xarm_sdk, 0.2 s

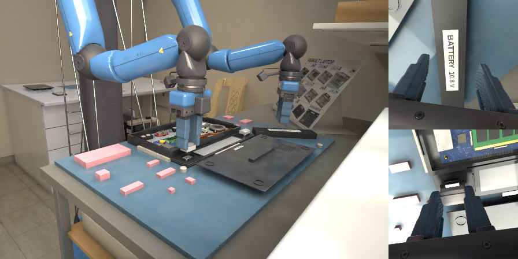R 491 -132 63, 0 0 -100, -1 100 0, 31. L 557 262 73, 0 0 -100, -51 86 0, 64. Base. Camera 879 -573 277, -62 73 -30, 75 66 5
right.set_servo_cartesian([491.4, -131.5, 63.1, 180.0, 0.0, -179.5])
right.set_gripper_position(281)
left.set_servo_cartesian([556.8, 262.3, 72.7, -180.0, -0.2, -149.2])
left.set_gripper_position(577)
base.move(0.0, 0.0, 0.0)

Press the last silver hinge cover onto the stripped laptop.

right.set_servo_cartesian([491.5, -131.7, 62.9, 180.0, 0.0, -179.3])
right.set_gripper_position(2)
left.set_servo_cartesian([561.5, 269.7, 73.4, -180.0, -0.2, -141.2])
base.move(-0.1, 0.1, 0.0)
